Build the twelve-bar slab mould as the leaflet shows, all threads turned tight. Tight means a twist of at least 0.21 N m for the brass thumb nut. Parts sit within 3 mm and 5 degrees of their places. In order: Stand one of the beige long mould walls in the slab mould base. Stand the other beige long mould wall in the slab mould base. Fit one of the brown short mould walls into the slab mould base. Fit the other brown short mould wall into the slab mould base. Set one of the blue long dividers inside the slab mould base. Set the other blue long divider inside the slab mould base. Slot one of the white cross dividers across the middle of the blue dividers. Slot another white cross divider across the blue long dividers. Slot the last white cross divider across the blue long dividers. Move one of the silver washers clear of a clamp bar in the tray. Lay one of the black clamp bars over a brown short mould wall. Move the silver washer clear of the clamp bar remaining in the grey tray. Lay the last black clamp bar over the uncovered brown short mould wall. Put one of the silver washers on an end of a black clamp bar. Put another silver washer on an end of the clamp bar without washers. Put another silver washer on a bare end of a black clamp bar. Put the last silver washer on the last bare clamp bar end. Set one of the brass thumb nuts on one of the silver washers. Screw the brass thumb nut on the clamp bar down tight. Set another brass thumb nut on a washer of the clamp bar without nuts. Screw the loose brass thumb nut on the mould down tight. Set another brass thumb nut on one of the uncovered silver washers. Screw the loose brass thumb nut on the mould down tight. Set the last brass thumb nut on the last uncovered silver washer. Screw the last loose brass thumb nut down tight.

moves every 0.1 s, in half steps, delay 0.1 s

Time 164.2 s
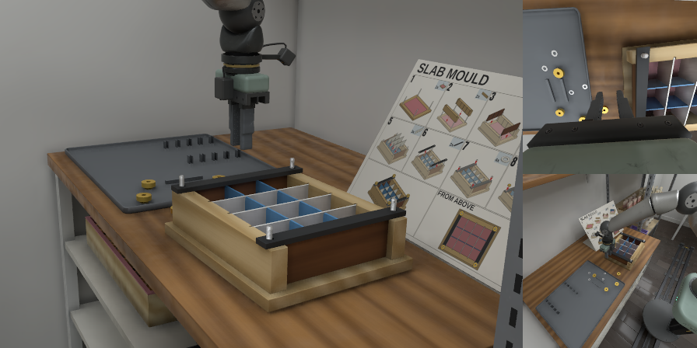C517 R492569537500600500552500414024e440470475

R501502599500504500500
R501508599502504501500
R499518598
R499532587501502498500
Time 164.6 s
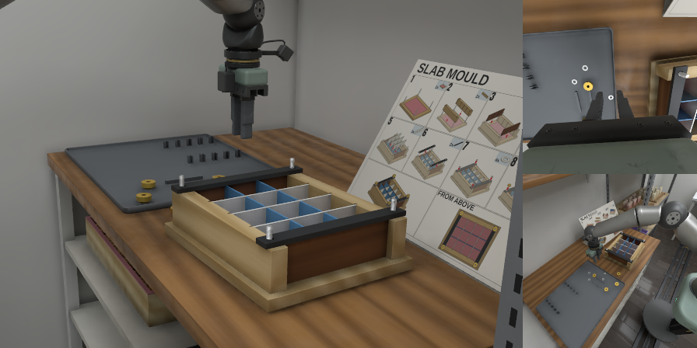C517 R491571559500600500550500413024e441485489

R500546573
R500554556500502500500
R501558537
R501556520
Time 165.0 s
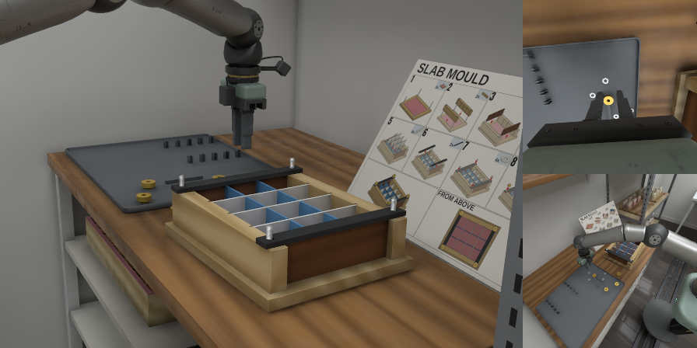C517 R491583571500600499549500413024e441502500

R500546511
R500534504
R500522500
R500510500
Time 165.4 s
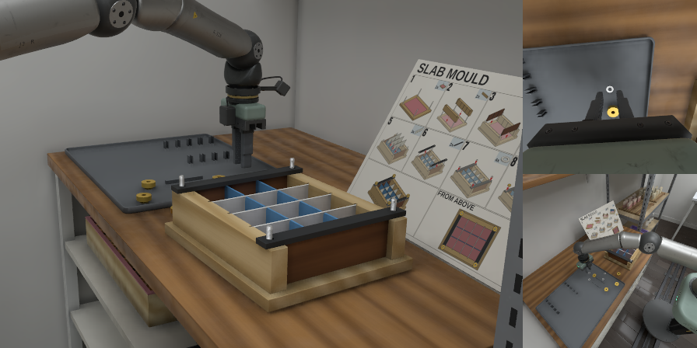C517 R491591573500600500549500413024e441508502

hold
hold
hold
R500512500
R500524500
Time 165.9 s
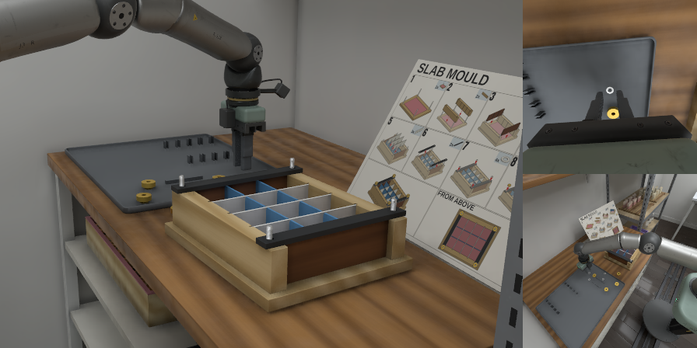C517 R491591573500600500549500413024e441509502

R500526500
R500520500
R500516500
R500512500
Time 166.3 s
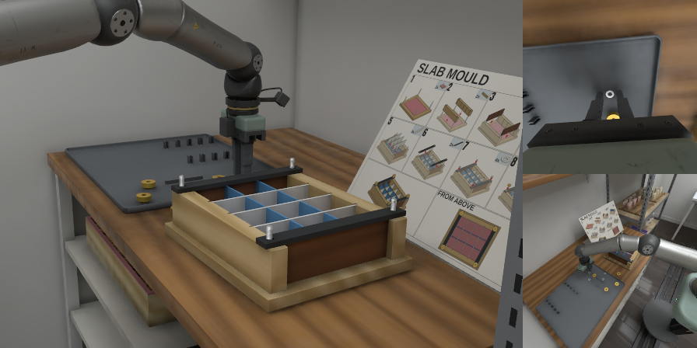C517 R491596573500600500549500413024e441511502

R500506500
hold
R500500500500500500493
hold
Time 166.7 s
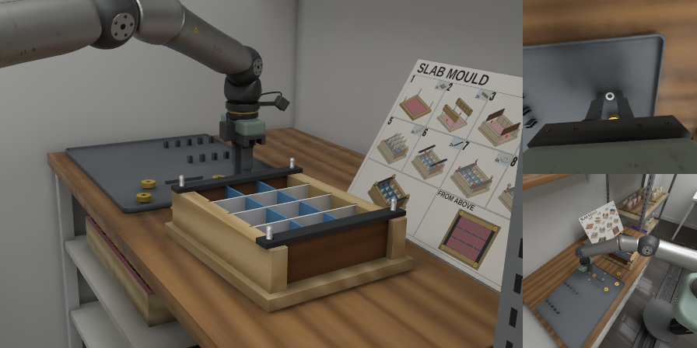C517 R491598573500600500549500413021e441512503

R500500500500500500493
hold
R500500500500500500495
hold
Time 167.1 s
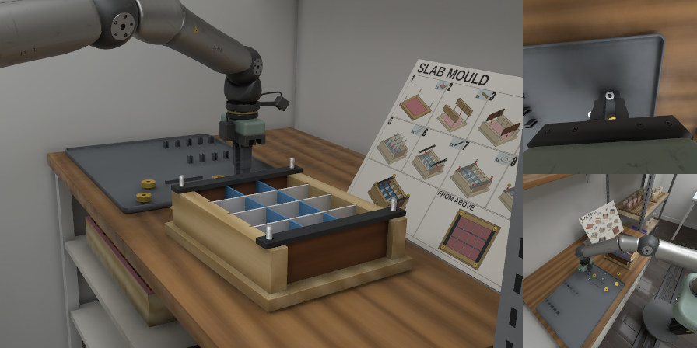C517 R491598573500600500549500413014e441512503

R500500500500500500494
R500500500500500500504
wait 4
R500486500
R500466500
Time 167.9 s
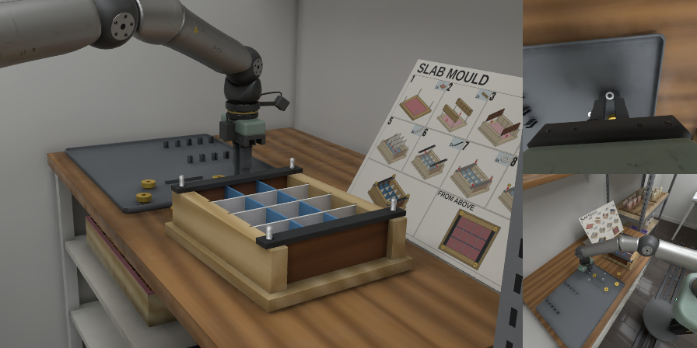C517 R491597573500600500549500413014e441511502

R500442496
R497422490
R494412483
R492416471
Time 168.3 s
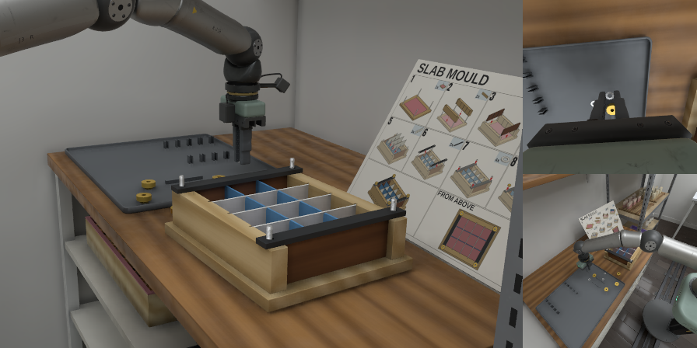C517 R491583571500600500549500413014e440499499

R485426454
R479436436
R475454420e491402428
R475472409
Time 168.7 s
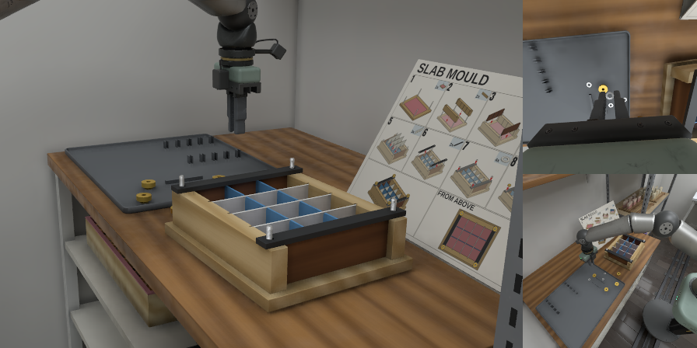C517 R487568560500600500549500413014e438478487

R472488404
R471496403
R471500403
R471500401
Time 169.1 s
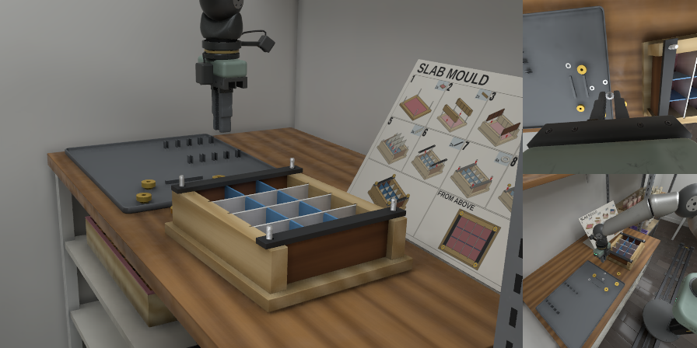C517 R481565538500600500549500413014e434462472

R471500403
R470500405
R472502406
R474504411
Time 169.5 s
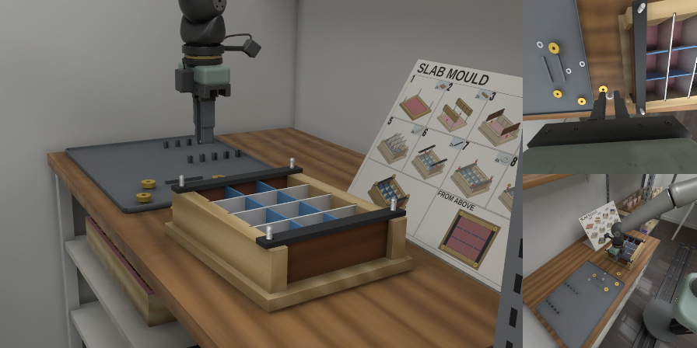C517 R475565517500600500549500413014e427451460

R478508423
R480512435
R485516449
R490518464
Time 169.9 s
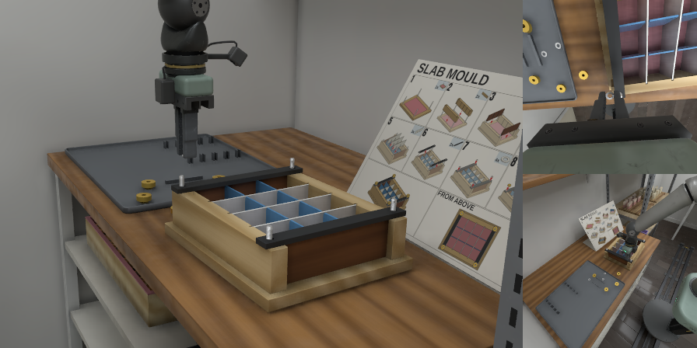C517 R470567500500600500549500413014e423447453

R494516481
R498512493
R501508498
hold
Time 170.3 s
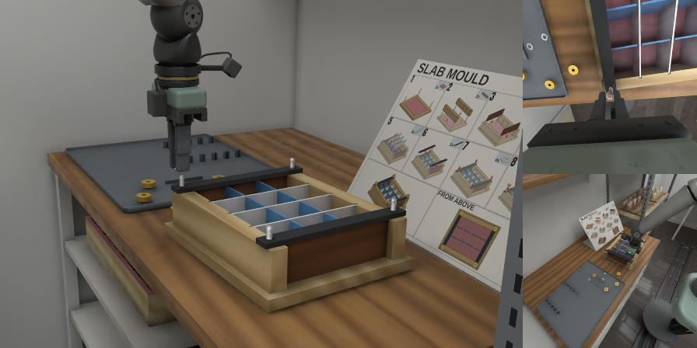C517 R469571496500600500549500413014e424447452

hold
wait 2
R503502499
R503506499
R503510499
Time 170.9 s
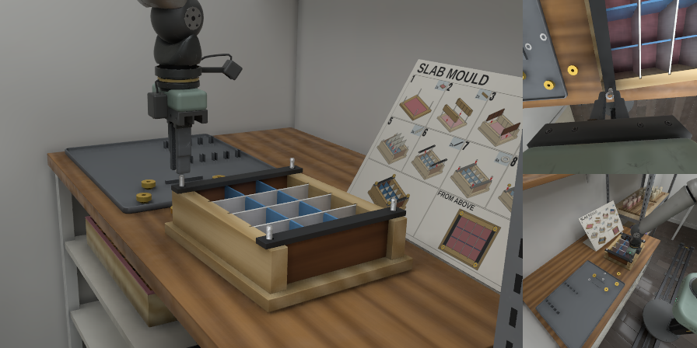C517 R469571496500600500549500413014e424447452

R500510500
R500508500
R500508500500502500500
R500512500
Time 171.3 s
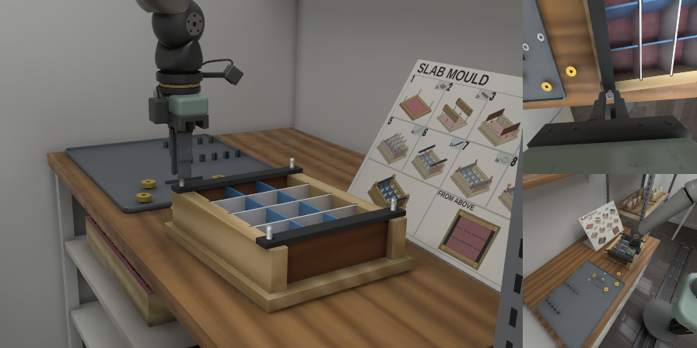C517 R469573496500600500549500413014e425448453

R500514500
R501514498
R501512498
R500506500
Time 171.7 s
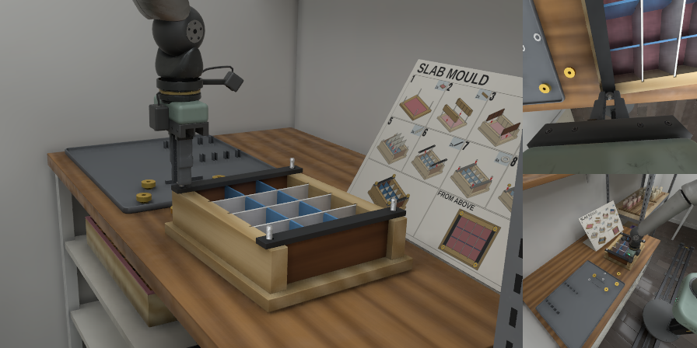C517 R469576496500600500548500412014e427450454

hold
hold
R500500500500500500511
hold
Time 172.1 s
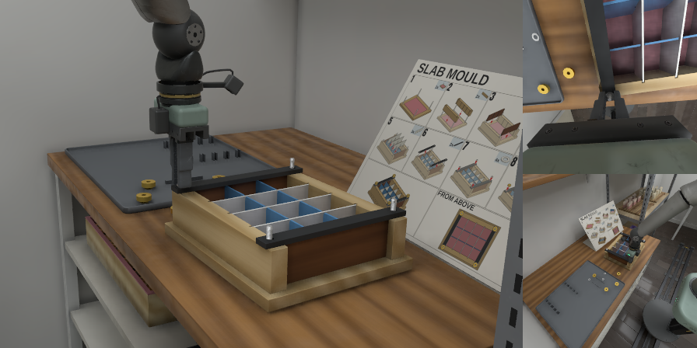C517 R469577496500600500548500412021e427450454

hold
hold
R500498500
R500486500
R500470504
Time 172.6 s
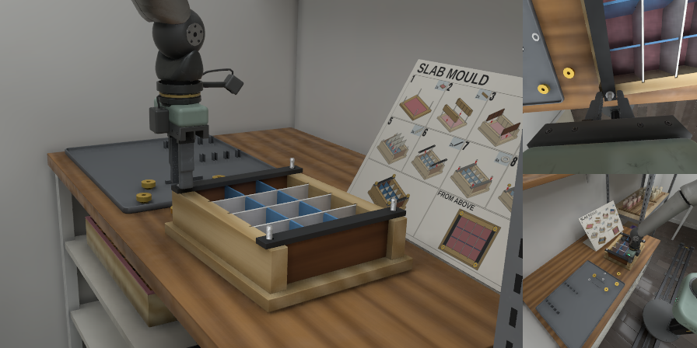C517 R469575496500600500548500412025e426449454

R503456525
R506452552
R507466578e504510523
R509482593
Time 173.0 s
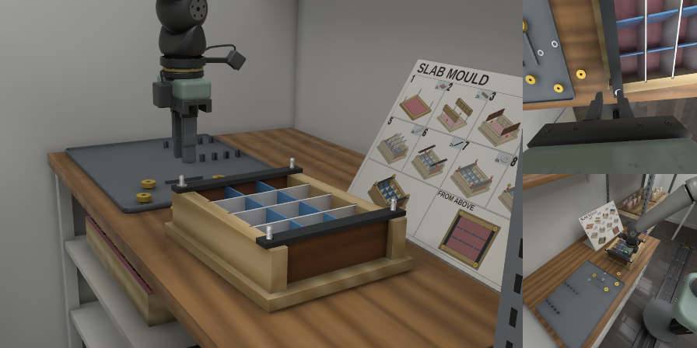C517 R470567504500600500548500412025e424448454

R512494599
R510498602
R510500602
R511500600
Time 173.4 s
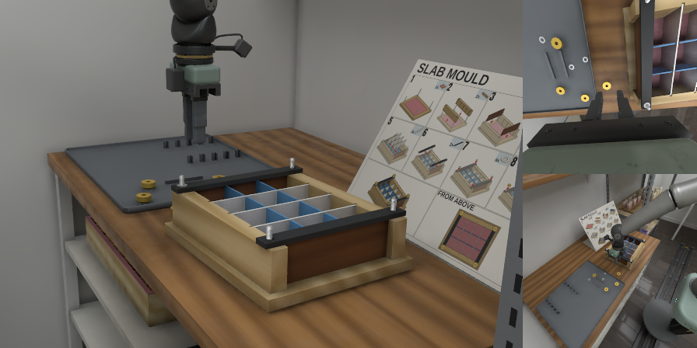C517 R473565529500600499548500412025e429456468

R511500600
R511500600
R513504601
R511508600
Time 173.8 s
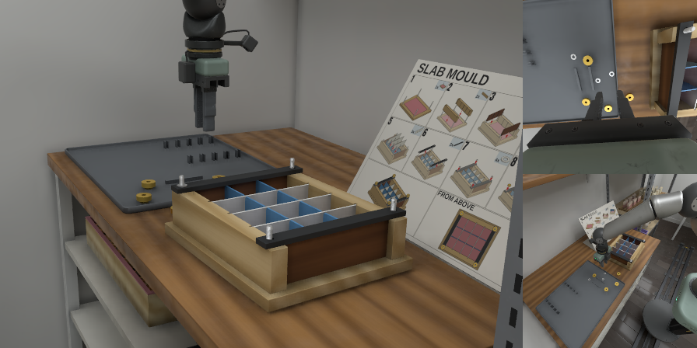C517 R475565549500600499548500412025e432465478

R511522596
R510536587
R510552570
R507562554
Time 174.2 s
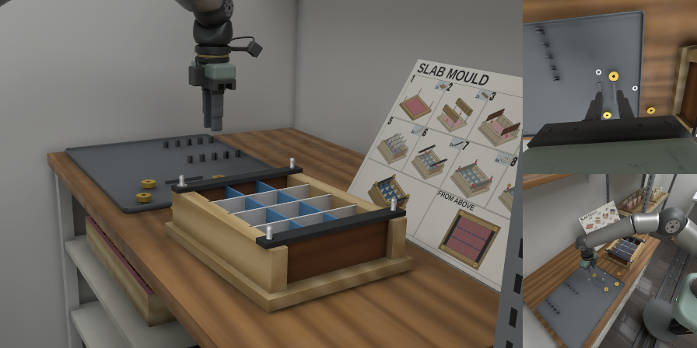C517 R477573571500600499548500412025e435486497

R504566534
R502564522
R502554511
R500544504
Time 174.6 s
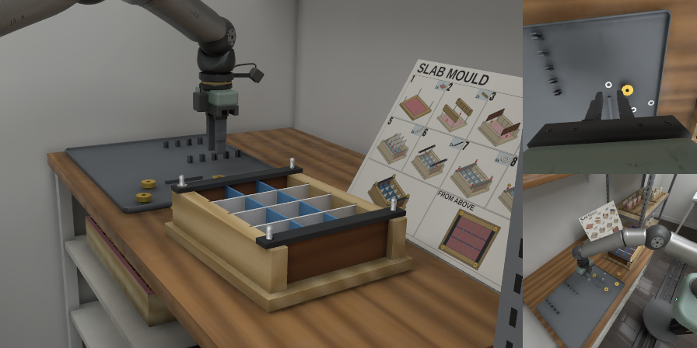C517 R478587576500600499548500412025e435498503

R499528502
R500516500
R500508500
hold
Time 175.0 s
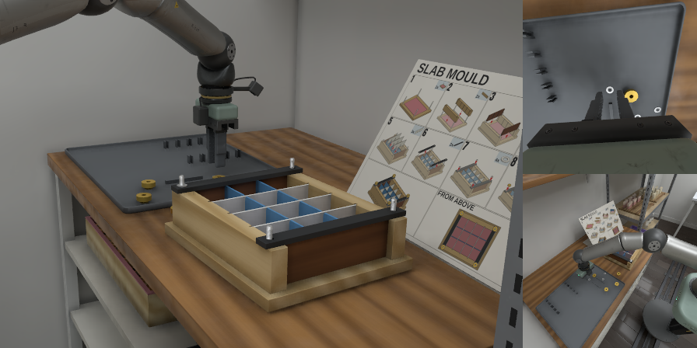C517 R478591577500600500548500412025e436500503

hold
R500512500
R500524500
R500524500
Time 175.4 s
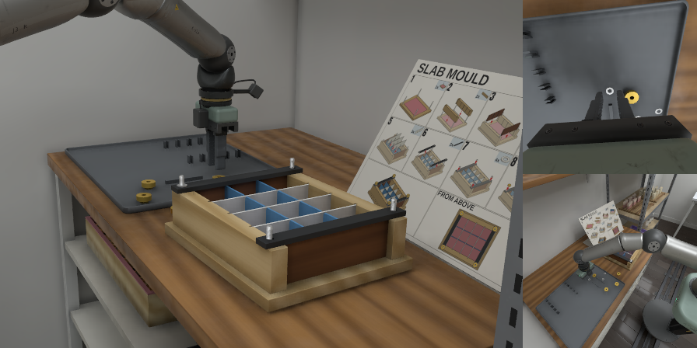C517 R478594577500600500548500412025e436502504

R500518500
R500516500
R500514500
hold
